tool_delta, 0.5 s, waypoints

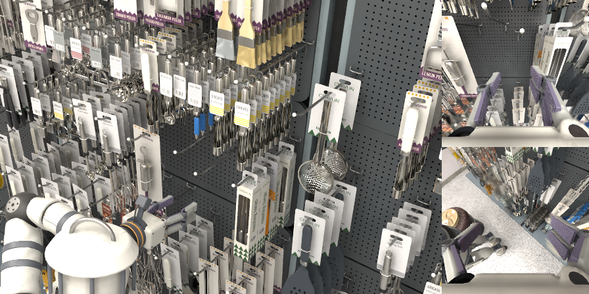R 174 920 760, -19 73 65, 98 14 13, 120. L -71 896 1126, 58 13 80, 81 0 -59, 57. Camera 2050, 2 54 84, 100 -3 0

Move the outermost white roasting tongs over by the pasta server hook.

R500500500500500500500 L519613515499515500500
